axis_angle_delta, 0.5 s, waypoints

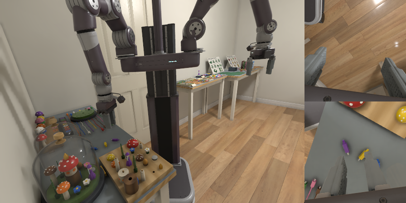R 304 -248 898, 0 -1 -100, 99 -15 0, 32. L 68 547 1057, 0 0 -100, 0 100 0, 94. Base. Camera 879 25 1199, -94 -10 -32, -8 99 -8

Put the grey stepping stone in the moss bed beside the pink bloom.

right position: 9.6 15.1 -1.2; rotation: 0.05 0.01 -1.00 5.5
left position: 0.0 0.0 0.0; rotation: -0.34 -0.94 0.03 0.1
base: 0.0 0.0 0.0
